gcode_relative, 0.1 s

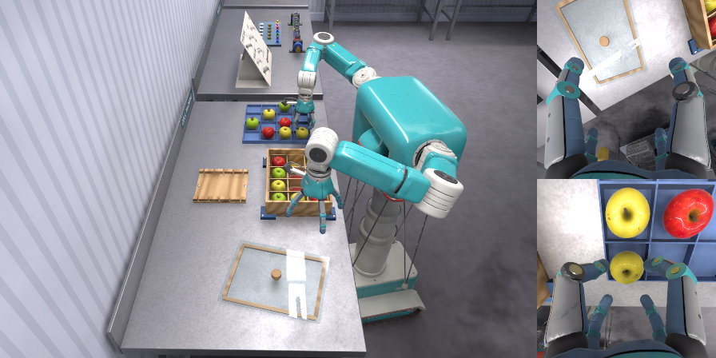R 295 -320 81, 1 1 -100, -84 -54 -1, 61, tips 0 -37 123, 37 0 123, 0 37 123, -37 0 123. L 466 386 296, 0 0 -100, 0 -100 0, 126, tips 0 73 123, 73 0 123, 0 -73 123, -73 0 123. Base. Camera 730 1081 1067, -14 -73 -67, -98 20 0

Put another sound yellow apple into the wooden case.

T1 G91 G1 X1.8 Y-0.6 Z-7.9 A-0.5 B0.1 C0.0 S60.6
